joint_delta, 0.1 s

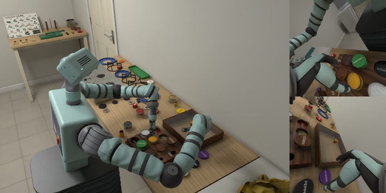R joints 55 60 -34 92 103 -78 11, 567 -244 130, 1 0 -100, 71 71 0, 69, tips 12 -2 104, 20 79 106, 6 80 105. L joints 68 26 -47 97 120 -98 -8, 405 -45 130, 0 0 -100, 38 92 0, 62, tips 13 -2 105, 20 -76 105, 5 -76 105. Torso joints 255. Base. Camera -91 -998 969, 37 77 -51, 89 -46 -4

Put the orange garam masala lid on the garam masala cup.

R501500499501499500502499t500500500i500499500m500500500 L499501501502500500500501t500500500i500500500m500500500 B494539494
